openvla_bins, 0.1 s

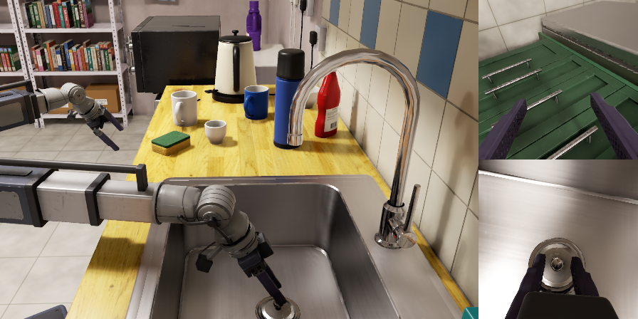R 76 263 864, 49 75 44, 14 43 -89, 32. L -434 -78 1546, 38 54 75, 1 -81 58, 80. Camera 1405, 0 -90 -43

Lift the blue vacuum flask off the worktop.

128 121 124 128 128 127 101 128 120 125 129 128 127 255
